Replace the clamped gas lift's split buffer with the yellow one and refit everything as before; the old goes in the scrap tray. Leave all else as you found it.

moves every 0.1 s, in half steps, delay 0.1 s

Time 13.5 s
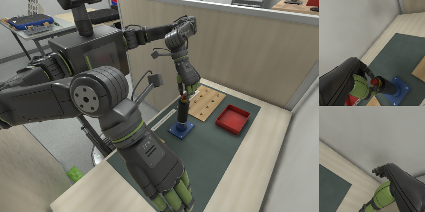C543 R500584282499600500576501435096t515488623i521606624m504606625r487607622l472604602e409555313 L526604380500600500449500586006t515468625i516437625m506456574r490460566l478461559e537563473

Lt500500499i500505500
Lt501487495i502512496m500500499r500500499l501500499
Lt502475490i504523490m500500497r500500497l501500497
Lt504465484i506531483
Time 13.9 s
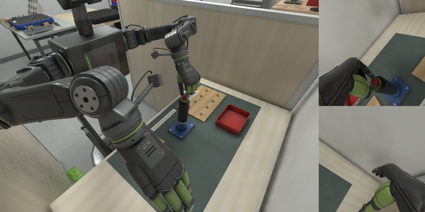C543 R500584282499600500576501435096t515488623i521606624m504606625r487607622l472604602e409555313 L526604379500600500449500586003t515466624i516439625m506456573r490460565l479461558e537563473

Lt504466484i506531484m500500497r500500497
Lt504465483i506532483m500500497r500500497l500500498
Li506532483m500500497l501500498
Lt504464482i506533482m500500497r500500497l501499498
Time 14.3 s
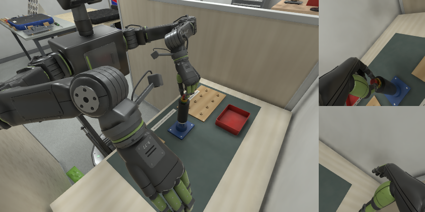C543 R500584282499600500576501435096t515488623i521606624m504606625r487607622l472604602e409555313 L525604379500600500449500586002t515465624i517440625m506456569r490460561l479461555e537563473

Lt504464481m500500497r500500497l500499498
L499496503m500500497l500500498
L499492503t505464481m500500497r500499497l500500498
L501486502m500500497l500499498
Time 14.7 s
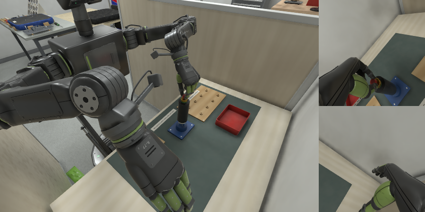C543 R500584282499600500576501435096t515488623i521606624m504606625r487607622l472604602e409555313 L525603379500600500449500586002t515465624i516440625m506456566r490460559l479460553e537563473

L501480502
L499476503m500499498r500499499
L499472503
L499482503
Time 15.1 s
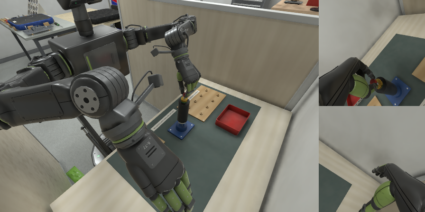C543 R500584282499600500576501435096t515488623i521606624m504606625r487607622l472604602e409555313 L525600380500600500448500586001t515464624i517440625m507455563r490459557l478459552e537562473

Lt505471487i505528486m500500499r499499499l500499499
Lt504479492i503521491m500500498r499499498
Lt504484494i502516494l500499499
L497498502r500499499
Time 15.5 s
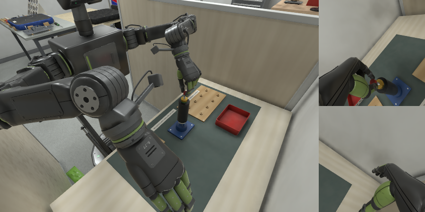C543 R500584282499600500576501435096t515488623i521606624m504606625r487607622l472604602e409555313 L526599379500600500449500586003t515465624i516439625m507455562r490458555l478458551e537562473

L498496504t503485495i502514495m500500501
L507488515t501488496i502512496r500499500
L518486531t500490497i501510497
L532506553t500491497i501509497
